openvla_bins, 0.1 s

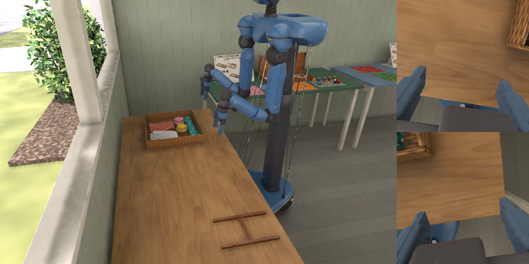R 42 -286 2157, -18 89 43, -21 -46 86, 94. L 116 -17 1658, -18 88 44, -22 -47 85, 94. Base. Camera 929, -2 -88 -48

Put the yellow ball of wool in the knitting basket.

128 128 128 128 128 128 254 134 131 123 127 128 129 255 128 128 128
